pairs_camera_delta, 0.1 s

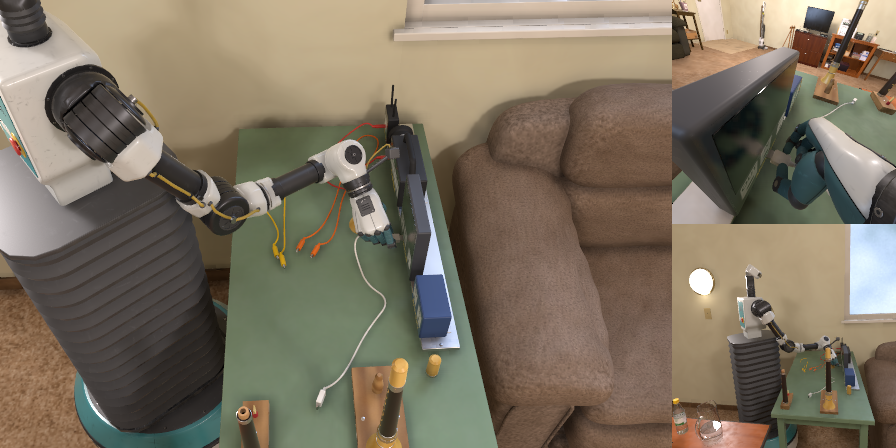R 131 36 1439, 44 59 68, 10 72 -69, 6, tips 17 32 107, 18 62 109, 7 44 63, -10 43 56, -21 42 51. Base. Camera 1922, 1 -65 -76

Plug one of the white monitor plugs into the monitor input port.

position x=+1 y=+1 z=+1 grip=-6 thumb thumb_x=+5 thumb_y=+29 thumb_z=-21 index index_x=+7 index_y=-31 index_z=-24 middle middle_x=+0 middle_y=+0 middle_z=+0 ring ring_x=+0 ring_y=+0 ring_z=+0 little little_x=+0 little_y=-1 little_z=+0 | base forward=+0 left=+0 turn_left=+0.0
